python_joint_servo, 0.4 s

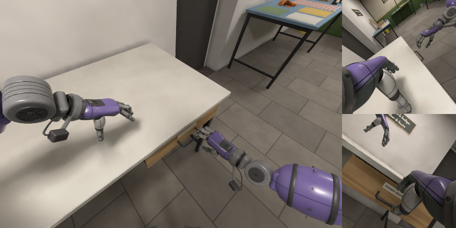R joints 41 62 -64 110 -95 -18 141, 425 -131 756, 47 40 -79, 60 51 62, 47, tips 15 16 124, 21 78 126, 4 78 126, -12 79 122. L joints 111 77 -98 133 69 -44 17, 408 181 903, 0 0 -100, -70 72 0, 96, tips 15 11 123, 21 -104 125, 4 -104 125, -13 -105 122. Torso joints 406. Base. Head 0 52. Camera 170 0 1279, 62 0 -79, 0 -100 0
right.servo_j([0.712, 1.075, -1.122, 1.918, -1.663, -0.319, 2.454])
right.gripper.move(0.047)
right.move_thumb(0.015, 0.016, 0.124)
right.move_index(0.021, 0.078, 0.126)
right.move_middle(0.004, 0.078, 0.126)
right.move_ring(-0.012, 0.079, 0.122)
left.servo_j([1.941, 1.339, -1.713, 2.321, 1.196, -0.771, 0.289])
left.gripper.move(0.096)
left.move_thumb(0.015, 0.011, 0.123)
left.move_index(0.021, -0.104, 0.125)
left.move_middle(0.004, -0.104, 0.125)
left.move_ring(-0.013, -0.105, 0.122)
torso.move(0.406)
base.move(0.000, 0.000, 0.000)
head.move(0.000, 0.907)

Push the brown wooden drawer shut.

right.servo_j([0.687, 1.152, -1.103, 1.997, -1.620, -0.329, 2.434])
right.gripper.move(0.057)
right.move_thumb(0.015, 0.010, 0.124)
right.move_index(0.021, 0.084, 0.126)
right.move_middle(0.004, 0.084, 0.125)
right.move_ring(-0.013, 0.084, 0.122)
left.move_thumb(0.015, 0.010, 0.123)
left.move_index(0.021, -0.104, 0.124)
left.move_middle(0.004, -0.105, 0.125)
head.move(0.000, 0.909)
